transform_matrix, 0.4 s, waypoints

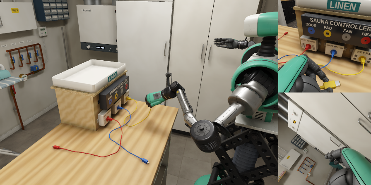R 311 -506 1282, 85 53 -2, 53 -85 -2, 96, tips 15 -12 123, 21 106 124, 4 106 125, -13 107 122, -28 104 102. L 528 160 1000, 44 -46 -77, -72 -70 0, 4, tips 16 -31 124, 16 -56 125, 7 -45 63, -10 -41 57, -22 -41 52. Base. Camera 66 1062 1540, 46 -78 -43, -86 -52 1
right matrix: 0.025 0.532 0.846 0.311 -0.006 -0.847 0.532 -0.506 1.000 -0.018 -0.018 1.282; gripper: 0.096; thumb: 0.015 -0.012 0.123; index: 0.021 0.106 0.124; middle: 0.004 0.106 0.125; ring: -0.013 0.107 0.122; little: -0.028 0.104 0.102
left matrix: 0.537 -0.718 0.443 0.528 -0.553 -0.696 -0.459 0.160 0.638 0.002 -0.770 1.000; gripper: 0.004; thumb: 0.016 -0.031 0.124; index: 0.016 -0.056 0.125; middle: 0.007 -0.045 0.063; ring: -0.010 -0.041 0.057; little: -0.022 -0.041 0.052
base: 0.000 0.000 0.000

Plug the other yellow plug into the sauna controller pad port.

right matrix: 0.025 0.532 0.846 0.311 -0.006 -0.847 0.532 -0.506 1.000 -0.019 -0.018 1.282
left matrix: 0.708 -0.402 0.580 0.552 -0.310 -0.916 -0.255 0.184 0.634 0.001 -0.773 1.029; gripper: 0.000; thumb: 0.019 -0.058 0.113; index: 0.021 -0.030 0.112; middle: 0.007 -0.045 0.062; ring: -0.010 -0.043 0.056; little: -0.022 -0.042 0.051
